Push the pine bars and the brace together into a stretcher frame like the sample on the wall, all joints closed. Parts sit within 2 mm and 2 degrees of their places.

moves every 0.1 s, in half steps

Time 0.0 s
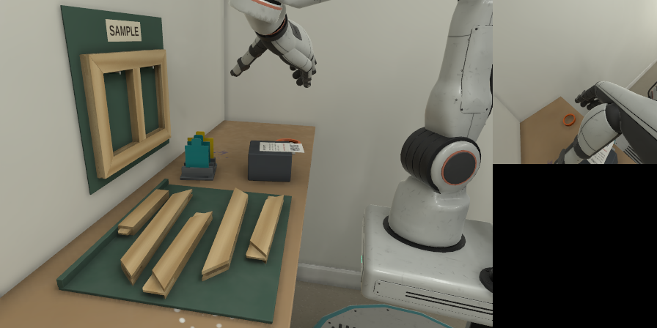C520 R514518473469562572591498541137t521485675i530648677m506649678r482650673l460647646e606469425

hold
B497503500
B489509500
R502498500 B478518500
B467527500
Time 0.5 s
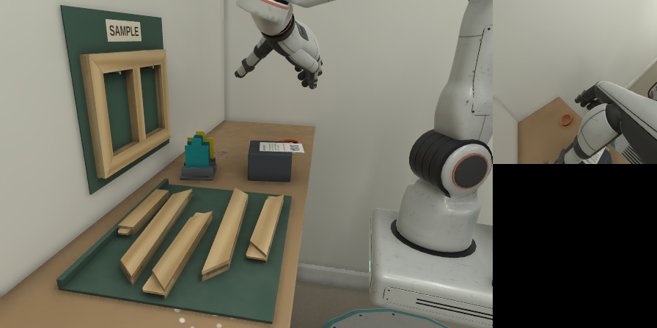C520 R517519469469562572591498541137t521485675i530648677m506649678r482650673l460647646e609469420

B459533500
B454537500
B454538500
B455537500
B458534501
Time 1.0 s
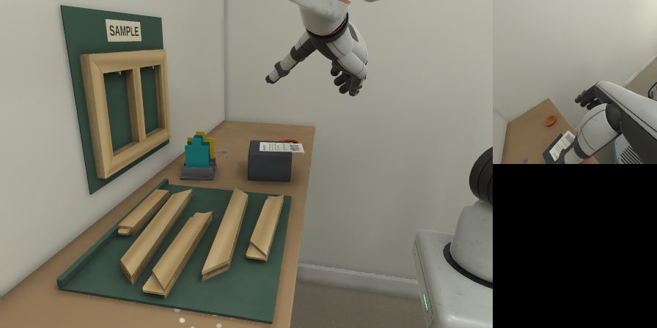C520 R535518439469562572591498541137t521485675i530648677m506649678r482650673l460647646e626469394

R502500500 B465529501
B474521500
B484513500
hold
hold
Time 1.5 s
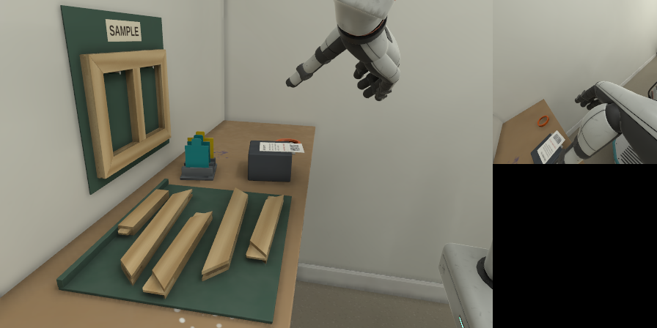C520 R542518428469562572591498541137t521484675i530648677m506649678r482650673l460647646e634469381

hold
hold
hold
hold
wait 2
Ri501500500r500495501
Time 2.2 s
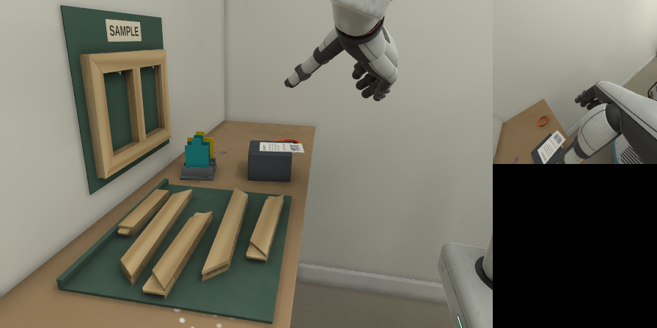C520 R542518429469562572591498541137t521484675i530648677m506649678r482650673l460647646e634469381

Ri502500500m501500500r500467498l502482507
Ri503500500m502500500r502419471l506440504
Rm503500500r503417436l510413472
Rr503449428l508432436
Rr501487452l503471440
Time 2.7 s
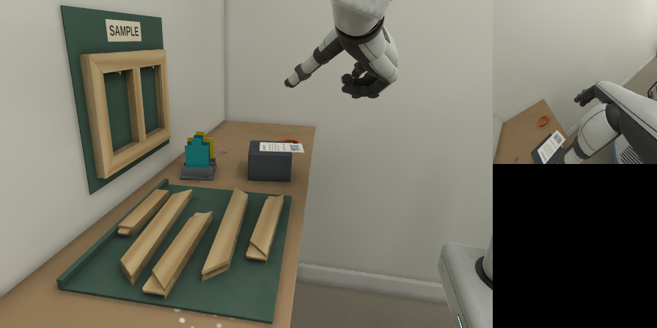C520 R542518429469562572591498541137t521484675i533648677m509649678r485556604l470553605e634469381

Ri501500500r501500482l500498467
Rr500501495l501501494
R498500502500498498500t500504501i500493501m500496500l501501496
R488498509501490496500t500509501i500488501m500491500r500500499
R473498516504482491500t500511501i500486500m500488500
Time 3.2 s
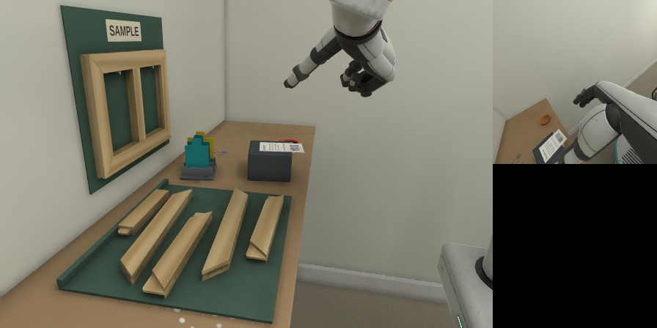C520 R540518429468562571590497544133t521489676i533641678m509645678r486557594l470555586e634469381

R456498522505472485500t500513500i500489500m500488500
R440500525505462478500t500512500i500488500m500488500
R426502525507452474500t500512500i500487500m500488500
R414508521506444472500t500513500i500488500m500488500
R410514512506442472500t500513500i500488500m500488500
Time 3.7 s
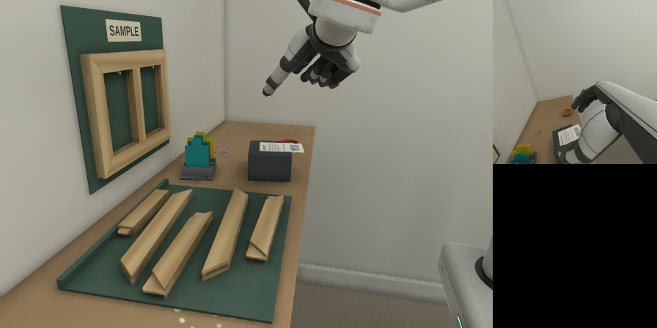C520 R520520435456568558561475575089t522511677i533619678m509623678r486557594l470556585e633469381

R415518502506442472500t500511500i500488500m500488500
R418524491506442472500t500510500i500488500m500488500
R422528482506442472500t500510500i500488500m500488500
R427534475506442472500t500509500i500489500m500488500
R434540470504442472500t500509500i500495500m500488500
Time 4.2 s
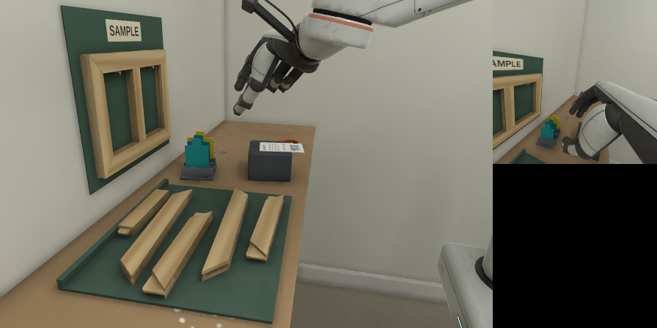C520 R498529431452579537506461592054t522527677i533600678m509604678r486557594l470556585e632469381

R444546461504442472500t500509500i500496500m500495500
R453548455502442473500t500499500i500499500m500499500
R462552449502442473500t500509498i500493499m500495498r500500498l500500498
R472556447502444473500t500502500i500499500m500497500r501500500l501500500
R484558444502444471500t500507499i500497499m500497499r500500499l501500499
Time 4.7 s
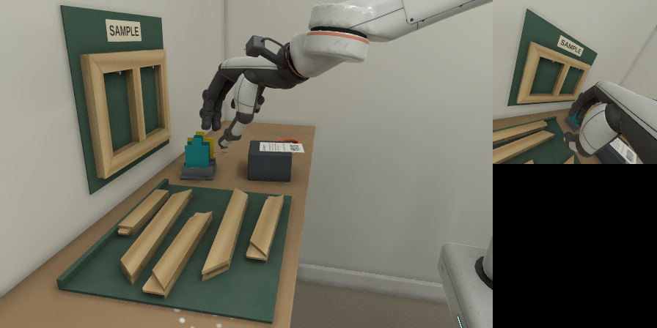C520 R487545417462591516449465579040t522535676i533595678m509597677r486557593l470556584e631469381

R493560442502444471500t500497501i500503500m500501501r500500501l500500501
R504558444500446473500t500502500i500499500m500499500
R511554448499450476500t501512498i499495499m500494499r500501497l500500497
R517544455500456480500t500500501i500502500m500501500r500500501l501500500
R520540461500460480500t499497501i500503501r500500501
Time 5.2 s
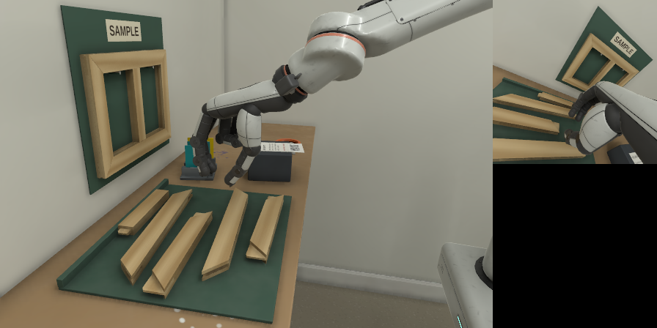C520 R490560402481598505413481546034t522540676i533595677m509595677r486557593l470555584e630469381

R525536466498464482500
R526534470499468484500
R527528474499472486500
R522522479497478488500
R519516484498484490500
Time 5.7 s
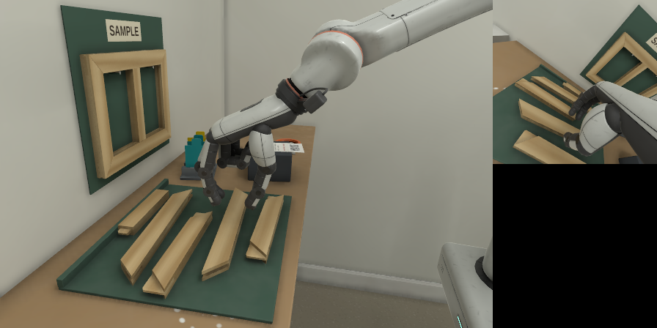C520 R496569395494600501403494523041t521535677i533597678m509598677r486557594l470556585e630469381

R514510489498488492500
R507504494
hold
hold
hold
hold
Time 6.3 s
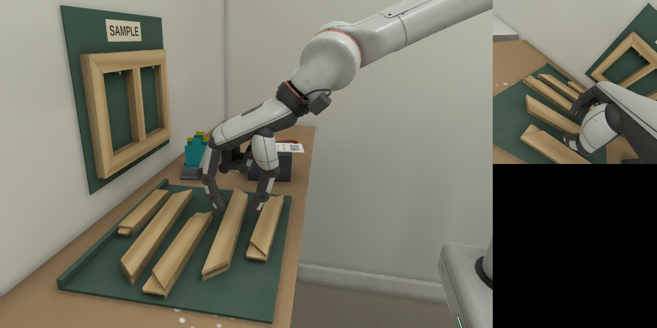C520 R498570393497600501402497519041t521535677i533597678m509598677r486557594l470556585e629469381

R502498502
R503498503
hold
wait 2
R502500502
R502502502500498498500
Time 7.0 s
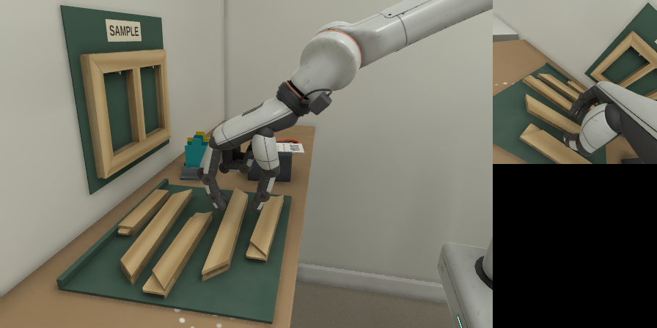C520 R498570394497600501402497519041t521535677i533597678m509598677r486557594l470556585e629469381

R502504502499498496500
R502504502499498496500
R505504503499498496500
R505504503499498496500
R502506502499498496500
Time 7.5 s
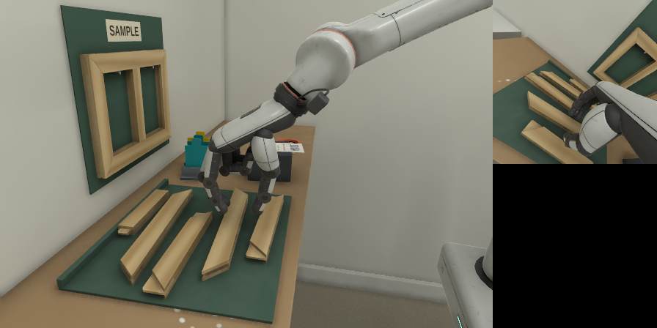C520 R499571394501600500401501517041t521535677i533597678m509598678r486557594l470556585e628469381

R502506502499498496500
R502504502499498496500
R502502502
R504504501499498496500
R504504501
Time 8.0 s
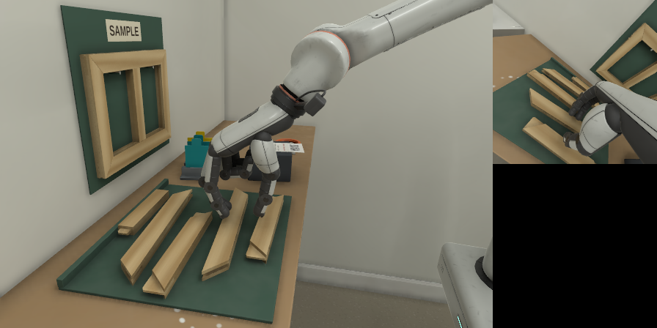C520 R500573394505600499401505515041t521535677i533597678m509598678r486557594l470556585e626469381

R502504502499498496500
R503504503499498496500
R503504503499498496500
R502504502
R502506502500500498500
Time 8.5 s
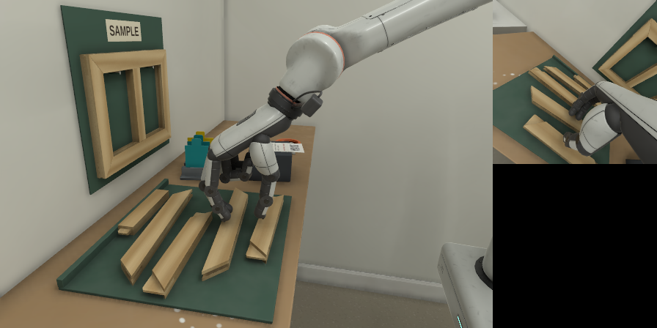C520 R500574395507600499401507513041t521535677i533597678m509598678r486557594l470556585e624470382

R502508502
R502506502
R502506502
R502510500
R502498500
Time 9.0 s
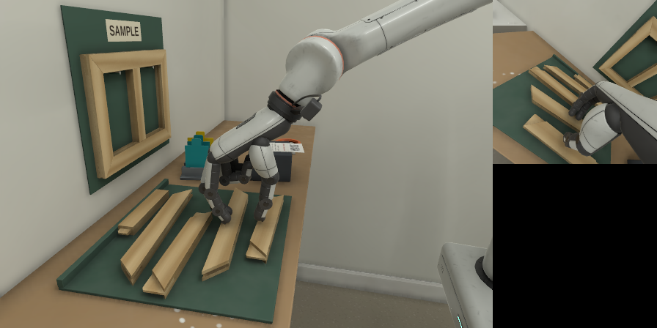C520 R500575395507600499401507514040t521535677i533596678m509598678r486557594l470556585e623470382

Ri501502500
hold
hold
hold
hold
R495498503501500506500
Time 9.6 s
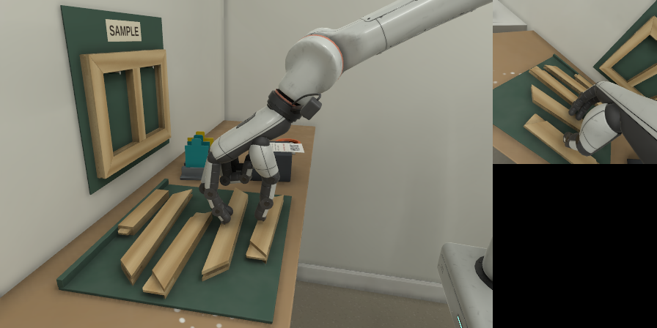C520 R500575395507600499401508514042t521535677i534598678m509598678r486557594l470556585e623470382

R488498503502500510500
R486500501503500512500
R486502501503500514500
R490506502502500510500
R498512502
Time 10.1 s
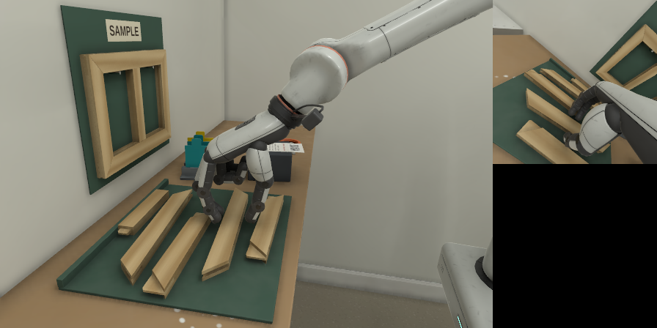C520 R496576395498600501401498514042t521535677i534598678m509598678r486557594l470556585e624470382

R508510500
R518504498498500502500
R522498497
R520498498500500500500
R506500501
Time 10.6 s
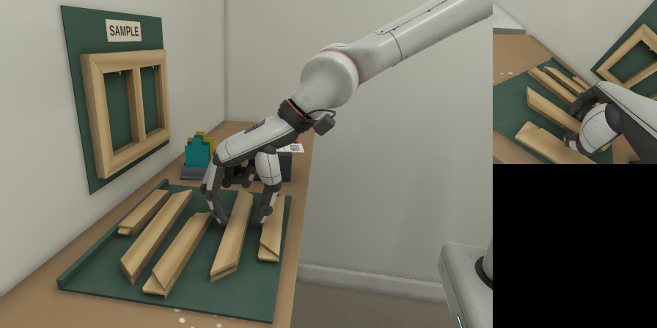C520 R500577395497600501401497514042t521535677i534598678m509598678r486557594l470556585e627469381

R496502501
R494510501
R496516501
hold
hold
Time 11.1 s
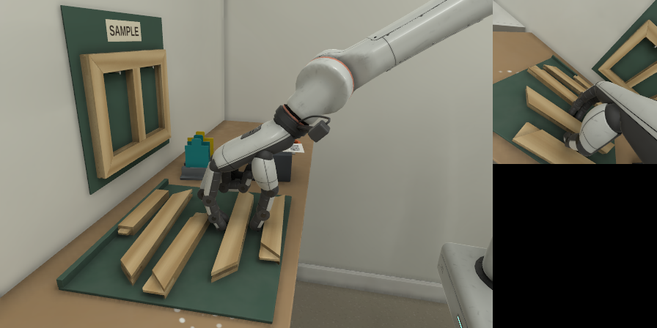C520 R498580395498600501401498514042t521535677i534598678m509598678r486557594l470556585e624470382

R502500502
hold
Rt500504500i500497500m500498500
Rt500506500i500495500m500496500
Rm500496500
Rt500506500i500495500m500496500
Rt500505500i499495500m500496500
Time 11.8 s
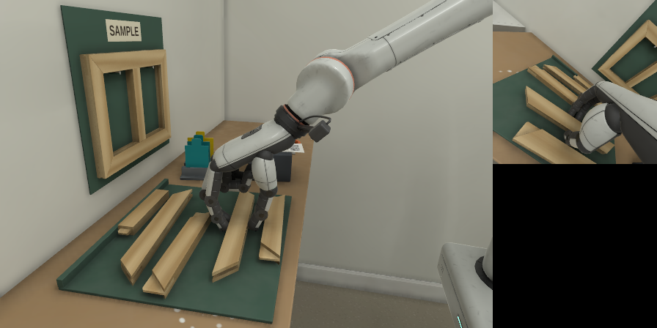C520 R498580395498600501401498514033t521540677i534593678m509594678r486557594l470556585e625470382

Rt500500499i499500500m500496500
Rt500506498i499498499m500499499
Rt501515496i499494498m500496498r500500496l500501497
Rt502523494i499490497m500492497l501500496
Rt502523493i499489497r500500496l501501496
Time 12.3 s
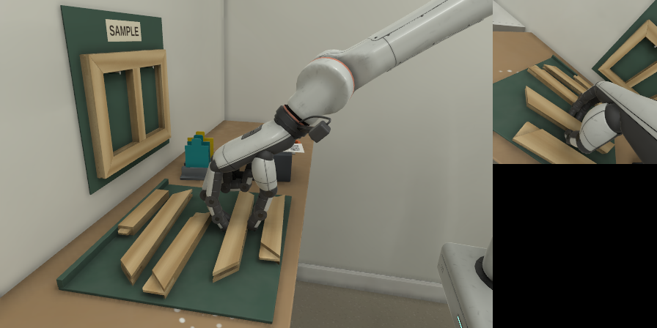C520 R498580395498600501401498514029t521542676i534592678m509593677r486557590l470556581e624470382

R500496500m500490497r500500496l501501496
R500480500r500500496
R500464502t502521494m499490496r500501496l500501497
R502458508500506500500r500501496l500501497
R505466515500516500500
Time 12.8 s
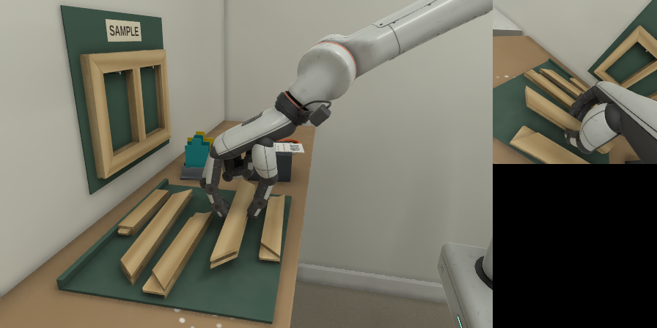C520 R498573396498600501401498517029t521543676i534592678m509593677r486558584l470558576e627469381

R508478525500530500500r499501496l500501497
R509492533500540498500
R509498539500546498500r499501497l500501497
R510500545502554500500
R511498551502558500500r500502498
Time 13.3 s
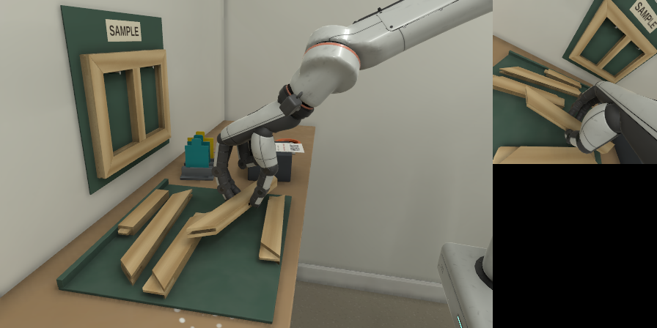C520 R501572406498600501417498556029t521543676i534592678m509593677r486559580l469559573e628469381

R512498555502564500500
R513500559502568500500
R513500559503570497500
R513500559502570498500
R511500559502570498500
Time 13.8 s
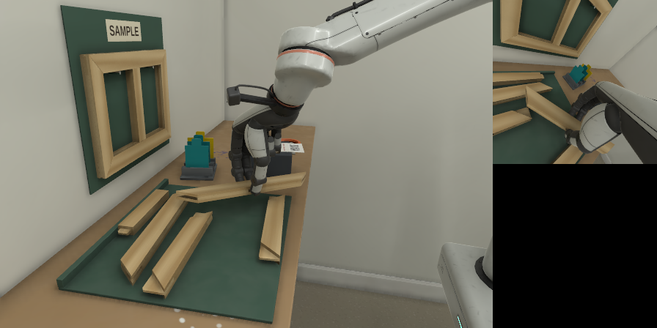C520 R504571420499600501460499592029t521543676i534592678m509592677r486560579l469559572e619470382

R513502559502568498500
R512502555502564498500
R513504548502558498500
R510516535502542498500
R505530521502524498500
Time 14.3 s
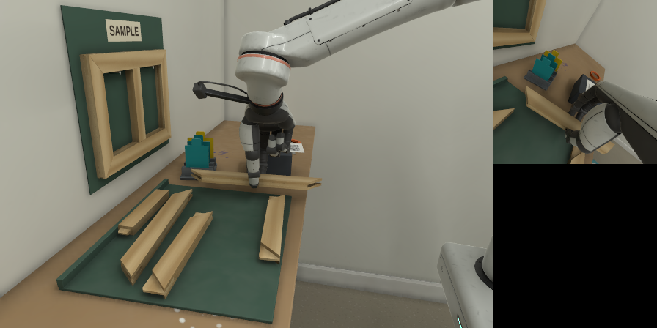C520 R507574434500600502516498599029t521543676i534592678m509592677r486560579l469559572e604474384

R504536509502512498500
R503534503
R502522500
R502506500
hold
hold
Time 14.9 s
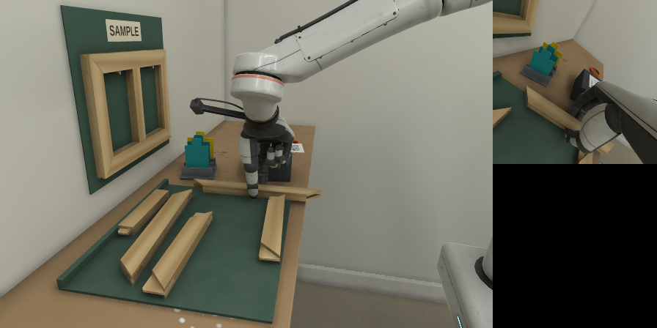C520 R507580434501600502519498598029t521543676i534592678m509592677r486560579l469559572e599475385

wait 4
R502496500
hold
R502498500
hold
Rt501515496i499492498m500493497
R502500500t500504499i500498499m500498499
Rt500499500i500501500m500501500
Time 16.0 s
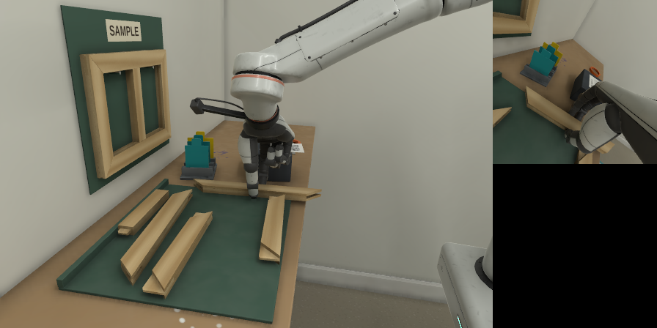C520 R507580434501600502519498598029t521542676i534592678m509593677r486560579l469559572e599475385

Rt500499500i500502500m500501500
R502496500t500499500i500502500m500502500
Rt500498500i500502500m500502500
R502492500t500496500i500503500m500504500
R502476502t500497500m500502500
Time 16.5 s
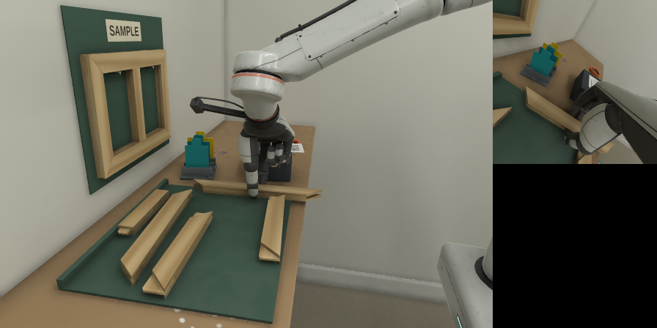C520 R507579434501600502519498598038t521538676i534596678m509597678r486560579l469559572e599475385

R502464500500496500500t500497500r500500504l501498505
R504462489500486500500r500498505l500498504
R505472476502470498500r500497510l501497508
R507484459502450500500r500499506l500499505
R511494446502434502500r500500505l500500504
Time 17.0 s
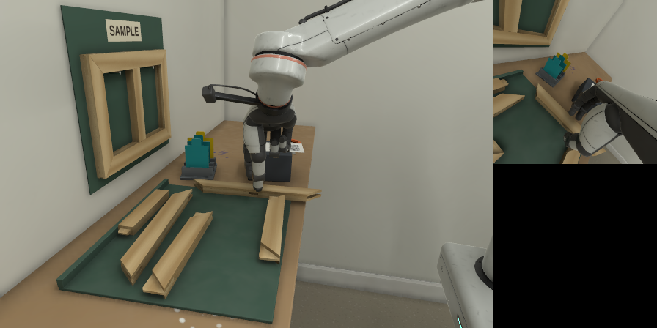C520 R508572429502600503497497600040t521536676i534597678m509598678r486558589l469556580e609472383

R513498440502426502500r500500503l500500502
R515498437500422502500r500500503l501499504
R515498437501422504500r500500503
R513498440501424504500r500499502
R510498444499430504500
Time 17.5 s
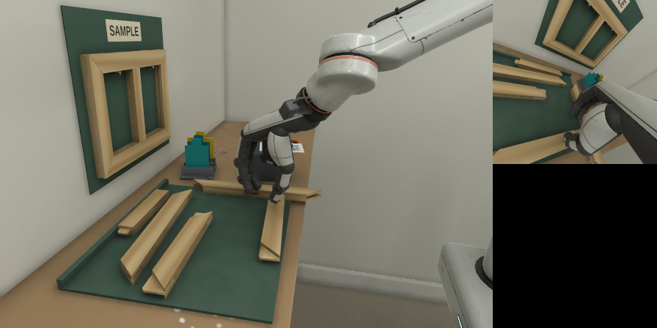C520 R510572413498600506432494573040t521536676i534597678m509597678r486558593l470555585e633469380

R510498451497438503500
R509498459498446502500
R507498466499454504500
R506498472497462503500
R505500476497466503500
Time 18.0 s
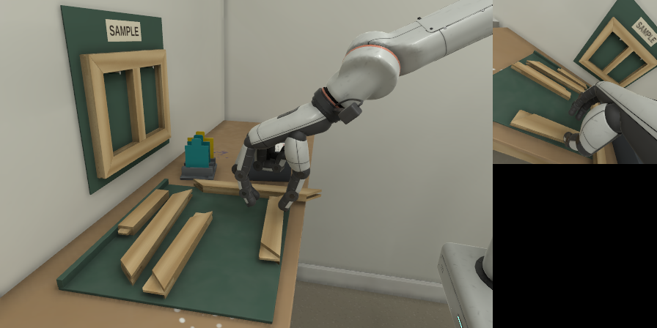C520 R512572401494600503405493530040t521536676i534597678m509597678r486557593l470555585e643470379

R504502479498470502500
R504508481498474500500
R503516487498484500500
R502522498
R498516500
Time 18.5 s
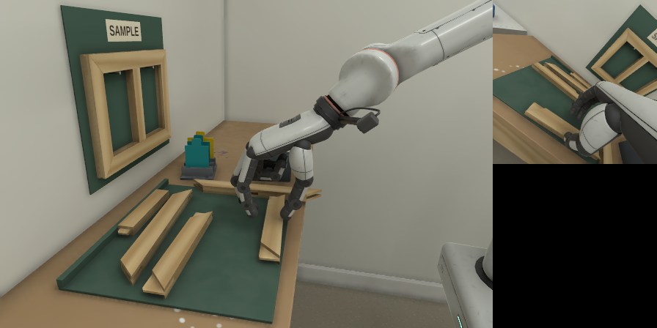C520 R513575397493600502401492514040t521536676i534597678m509597678r486557593l470555585e643470378

R494506501
R486500503
R479500505
R472500504t501500500
R470500504
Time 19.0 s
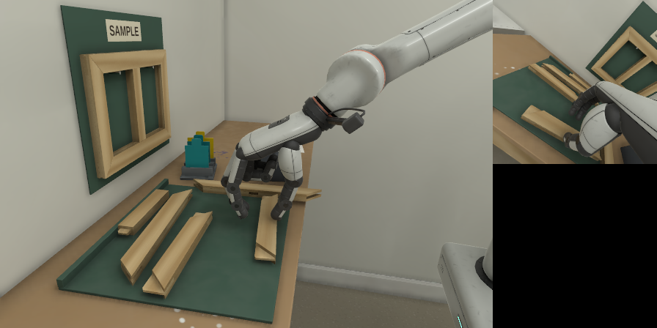C520 R507576398493600502401493515041t521535677i534597678m509597678r486557593l470555585e638470379

R470500504
R468500505
R468500505
R470500504
R472500504
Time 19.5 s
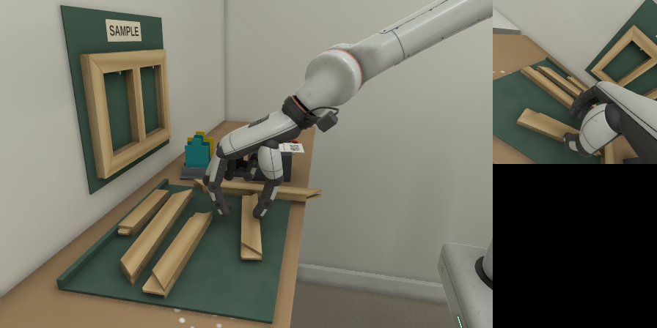C520 R499576399493600502401493514042t521535677i534597678m509597678r486557593l470555585e629469381

R474500504
R482490504
R494478501
R485476497
R461484492500500500500
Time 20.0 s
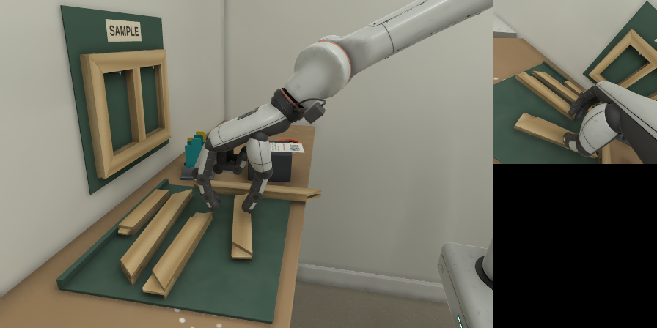C520 R493572399493600502401493515041t522535677i534597678m509597678r486557593l470555585e626469382

R429494485499500496500
R404498480499500496500
R393498479499500496500
R395498478
R420504483500500500500
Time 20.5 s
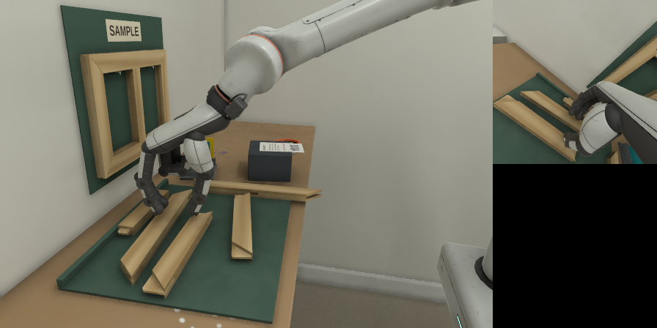C520 R467572394498600501401498515041t522535676i534597678m509597678r486557593l470555585e602474384

R453512490498500500500
R479508496498500502500
R494502499
hold
hold
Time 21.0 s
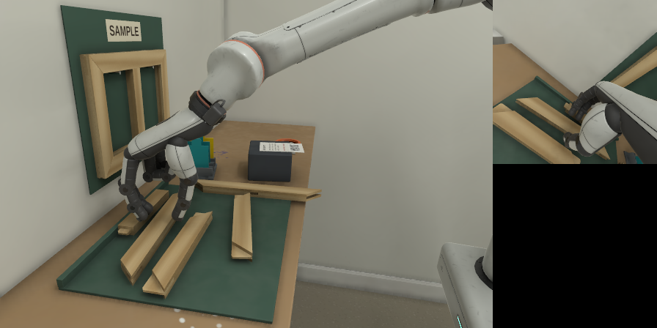C520 R463574393498600501401498514041t522535676i534597678m509597678r486557593l470555585e595477384

R502510502
R504520501
R513518501
R522504499
R526496498500500502500
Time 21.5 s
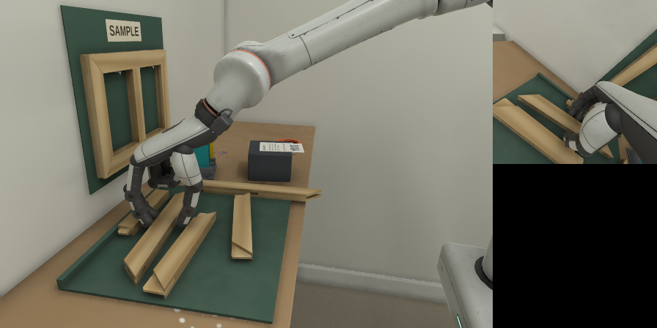C520 R465577393497600501401497514041t522535676i534597678m509597678r486557593l470555585e596476384

R524498497
hold
R498502500
R494510501
R497516503
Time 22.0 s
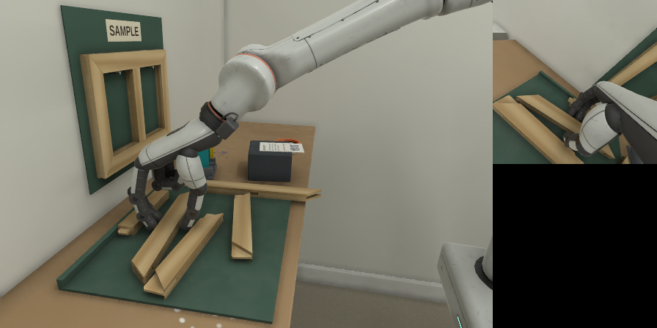C520 R467578392497600501401497514041t522535676i534597678m509597678r486557593l470555585e598476384

R500510502
hold
hold
Rt500502500i500497500m500498500
Rt500504500i500495500m500496500
Rt500504500m500496500
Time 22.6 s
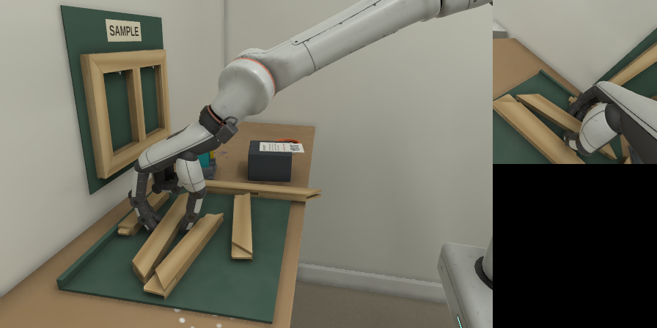C520 R467580393497600501401497514035t522538676i534594678m509595678r486557593l470555585e597476384

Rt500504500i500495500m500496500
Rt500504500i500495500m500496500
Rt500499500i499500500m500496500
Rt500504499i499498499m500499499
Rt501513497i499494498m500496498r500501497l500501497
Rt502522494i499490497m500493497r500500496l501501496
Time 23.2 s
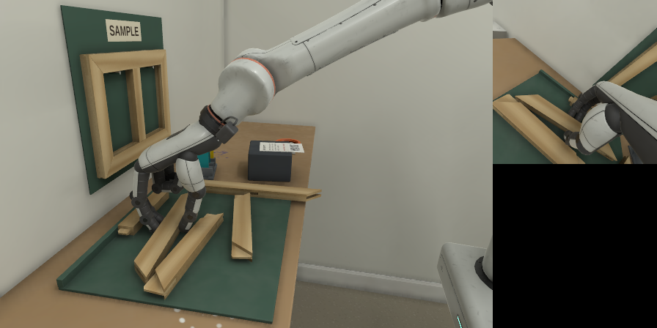C520 R467580393497600501401497514031t522540676i534591678m509592677r486557593l470555584e597476384

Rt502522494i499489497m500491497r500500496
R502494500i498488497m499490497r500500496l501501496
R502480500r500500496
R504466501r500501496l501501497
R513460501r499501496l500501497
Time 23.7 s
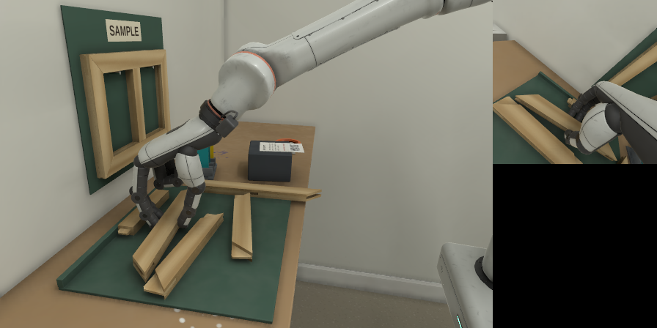C520 R467577392497600501401497514029t522541676i533591678m508591678r486557586l470557578e598476383

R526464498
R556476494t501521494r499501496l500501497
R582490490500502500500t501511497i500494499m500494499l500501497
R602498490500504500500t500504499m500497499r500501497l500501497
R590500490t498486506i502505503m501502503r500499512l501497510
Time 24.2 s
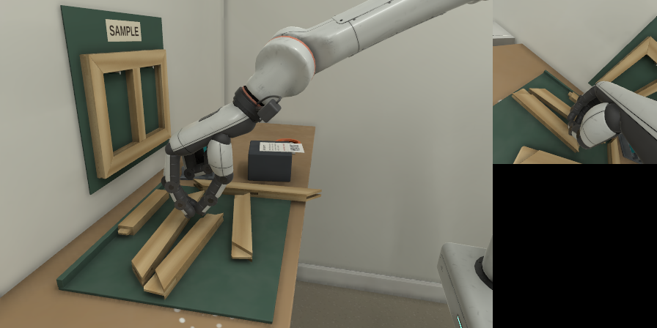C520 R483572391496600501401496516000t523562671i532579675m508580674r486559581l469559573e615471382

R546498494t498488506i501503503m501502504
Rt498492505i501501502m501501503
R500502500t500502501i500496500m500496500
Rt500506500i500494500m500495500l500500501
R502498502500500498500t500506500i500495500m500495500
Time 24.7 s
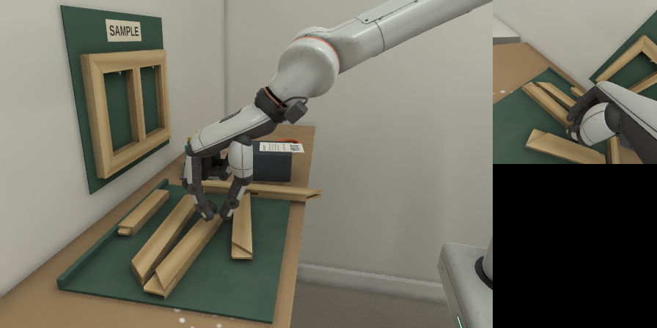C520 R489572390496600501401496516005t521554677i534579678m509579678r486557593l470556584e620470381

Rt500505500i500495500m500495500
Ri500498500m500498500
Rt501507498i499496499m500497499r500500499l501500499
R492500502t500502498i499500499m500501499
R478500503t500489500i501510500m500511500
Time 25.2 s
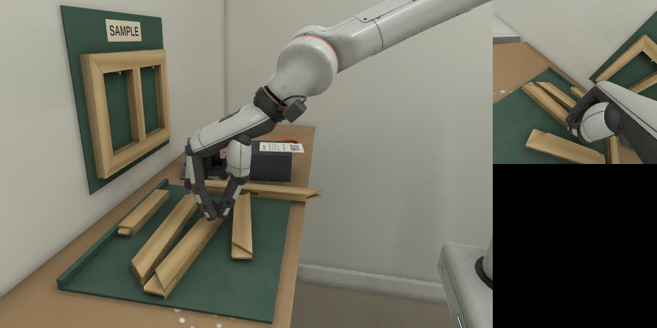C520 R489572390497600501401497516000t522560676i534574678m509575678r486557593l470556584e619470382

R460502505500502500500t500478501i501519501m500515500r500500501l500500501
R442504507t500478501i500522501m500520501l500500501
R432506509500502500500i499514500
R430506509
R444504506498502502500t500498500
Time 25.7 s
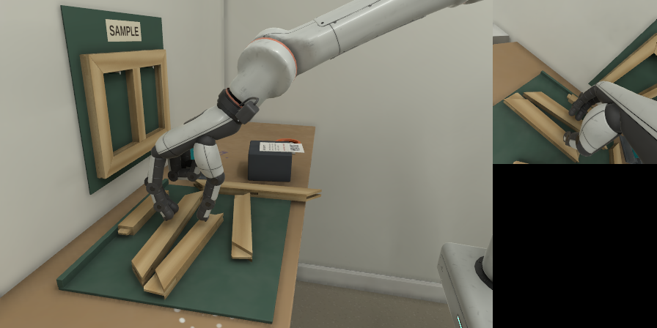C520 R475573391498600501402498518039t521537677i533597678m509597678r486557594l470556585e604473383

R464506504
R484502503
R495500503
hold
hold
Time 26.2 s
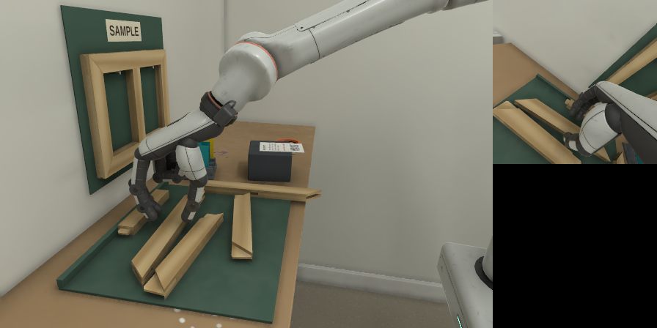C520 R467574392498600500402498518041t521535677i533598678m509598678r486557594l470556585e599475383

hold
hold
Rt500502500i500499500m500499500
R504502499t500506499i500497499m500497499r500500499l500500499
R504506499t500501500i500499500m500499500r500499500l501500500
R502508500r500499500
